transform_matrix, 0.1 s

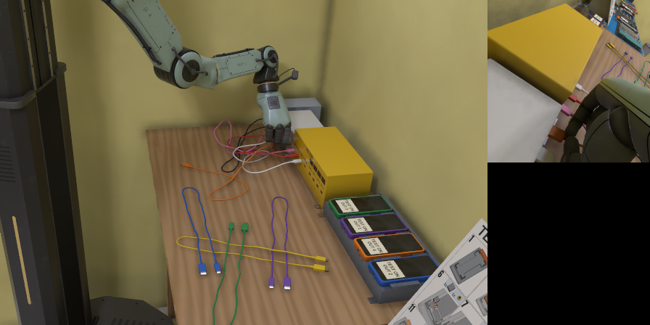R 478 370 40, 4 12 -99, 34 -93 -9, 0, tips 19 48 129, 25 64 131, 8 54 76, -13 51 67. Base. Camera 520 -1156 830, -8 87 -49, 99 12 5
matrix: 0.938 0.345 0.040 0.478 0.338 -0.934 0.116 0.370 0.078 -0.095 -0.992 0.040; gripper: 0.000; thumb: 0.019 0.048 0.129; index: 0.025 0.064 0.131; middle: 0.008 0.054 0.076; ring: -0.013 0.051 0.067
base: 0.000 0.000 0.000

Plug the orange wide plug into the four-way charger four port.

matrix: 0.936 0.349 0.047 0.483 0.341 -0.932 0.124 0.376 0.087 -0.100 -0.991 0.041; thumb: 0.025 0.067 0.116; index: 0.029 0.045 0.118; middle: 0.008 0.053 0.076
